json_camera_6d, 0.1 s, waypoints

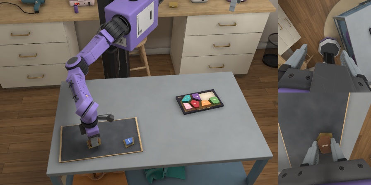R -202 211 1222, 0 71 71, 38 66 -65, 34. L 523 -480 1505, 0 70 71, -51 62 -60, 94. Base. Camera 1078, 0 -70 -71
{"right": {"position": [-0.202, 0.211, 1.222], "rotation": [0.927, -0.268, 0.263, 0.376, 0.656, -0.655], "gripper": 0.034}, "left": {"position": [0.523, -0.480, 1.505], "rotation": [0.862, 0.360, -0.358, -0.508, 0.615, -0.603], "gripper": 0.094}, "base": [0.000, 0.000, 0.000]}

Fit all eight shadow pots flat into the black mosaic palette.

{"right": {"position": [-0.128, 0.176, 1.247], "rotation": [0.989, -0.107, 0.105, 0.150, 0.705, -0.693], "gripper": 0.028}, "left": {"position": [0.524, -0.480, 1.505], "rotation": [0.862, 0.361, -0.356, -0.507, 0.615, -0.604], "gripper": 0.094}, "base": [0.000, 0.000, 0.000]}
